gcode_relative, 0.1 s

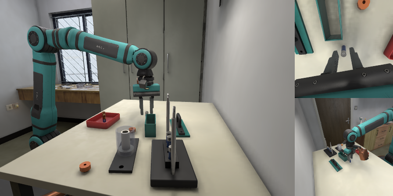R 721 26 888, 0 0 -100, -88 -47 0, 30. Camera 961 -565 1090, -36 91 -22, 93 36 -2

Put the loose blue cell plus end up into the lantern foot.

G91 G1 X0.0 Y0.0 Z0.0 A0.0 B0.0 C0.0 S8.5
